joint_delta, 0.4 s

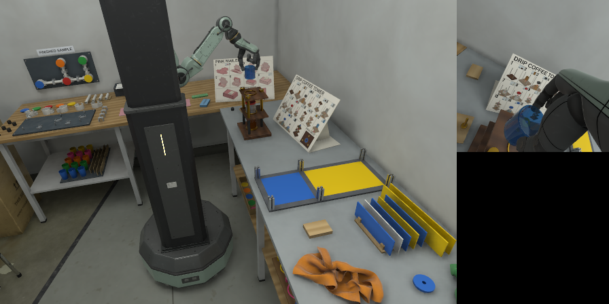R joints 72 11 121 -17 -98 21, 196 -497 368, 1 1 -100, -19 -98 -1, 33, tips 20 20 149, 19 91 150, 8 54 76, -14 51 67. Torso joints 837. Base. Camera -1389 -131 885, 83 -11 -54, -18 -98 -7

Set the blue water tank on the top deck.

R565441495544578454485t501514498i502486498m500500500r500500500 B500500500
